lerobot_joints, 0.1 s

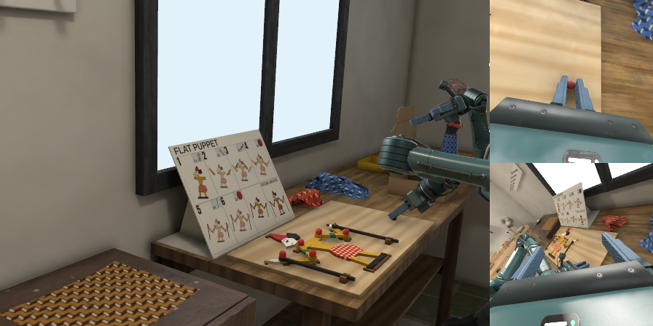R joints 30 63 25 140 -80 73 40, 348 -213 319, 68 67 -29, 55 -73 -40, 110. L joints 97 6 -107 124 -136 86 111, 387 -54 30, 67 -17 -72, -24 -97 0, 16. Torso joints 243. Base. Camera 194 1544 514, 39 -89 -22, -91 -41 4
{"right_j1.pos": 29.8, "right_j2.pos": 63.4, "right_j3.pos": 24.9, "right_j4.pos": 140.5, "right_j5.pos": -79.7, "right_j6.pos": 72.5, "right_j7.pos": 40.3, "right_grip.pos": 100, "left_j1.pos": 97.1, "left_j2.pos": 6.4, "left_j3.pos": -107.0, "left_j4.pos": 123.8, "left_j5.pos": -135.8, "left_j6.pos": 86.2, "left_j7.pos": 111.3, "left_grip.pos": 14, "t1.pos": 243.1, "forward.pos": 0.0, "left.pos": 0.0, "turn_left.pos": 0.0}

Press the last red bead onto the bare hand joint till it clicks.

{"right_j1.pos": 29.9, "right_j2.pos": 63.4, "right_j3.pos": 24.9, "right_j4.pos": 140.5, "right_j5.pos": -79.7, "right_j6.pos": 72.5, "right_j7.pos": 40.3, "right_grip.pos": 100, "left_j1.pos": 98.9, "left_j2.pos": 7.9, "left_j3.pos": -104.7, "left_j4.pos": 124.8, "left_j5.pos": -133.3, "left_j6.pos": 86.5, "left_j7.pos": 109.7, "left_grip.pos": 0, "t1.pos": 243.1, "forward.pos": -0.1, "left.pos": 0.1, "turn_left.pos": 0.0}
